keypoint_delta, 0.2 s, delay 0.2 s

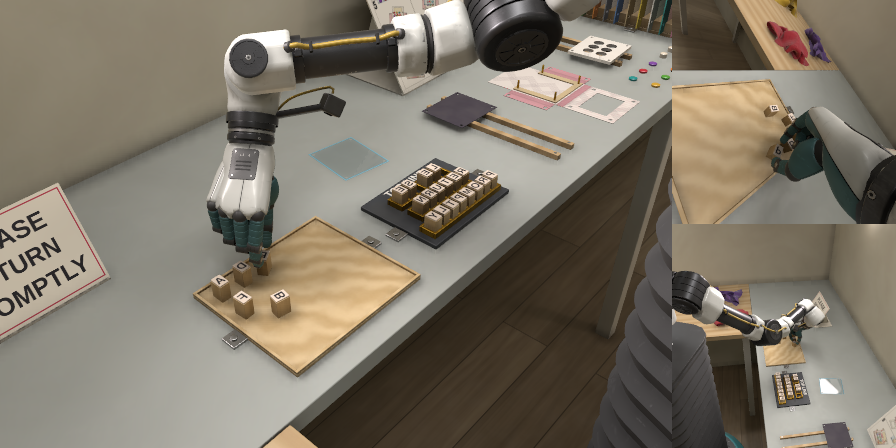R -116 560 689, 0 100 0, -17 0 -98, 14, tips 15 26 125, 15 67 125, 6 43 74, -10 40 66, -21 39 60. Base. Camera 604, -2 60 80, 100 3 0

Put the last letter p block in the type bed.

R500509500498500491501500510t500506500i500491501m500500500r500500500l500500500 B500500500
